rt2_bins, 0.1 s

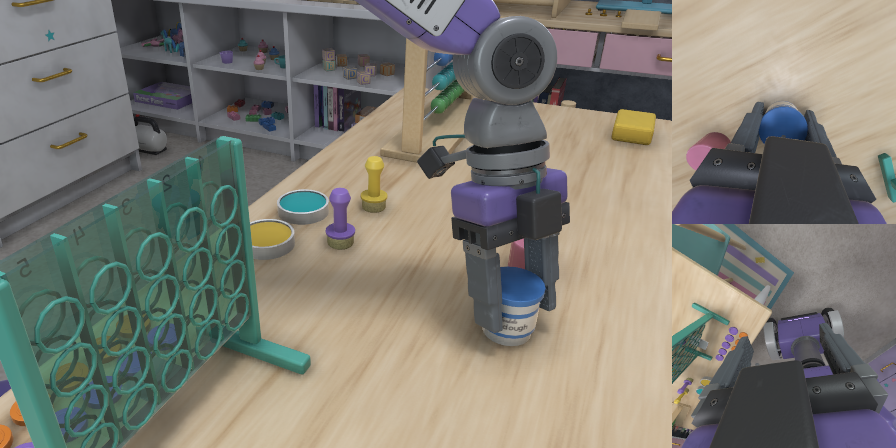R 423 73 260, 0 0 -100, 0 -100 0, 94. L 325 710 36, 26 4 -97, 17 -99 0, 55. Camera 703 414 387, -82 26 -50, 31 95 -1

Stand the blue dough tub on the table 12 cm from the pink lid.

0 128 128 128 128 128 128 0 128 128 127 128 128 128 112
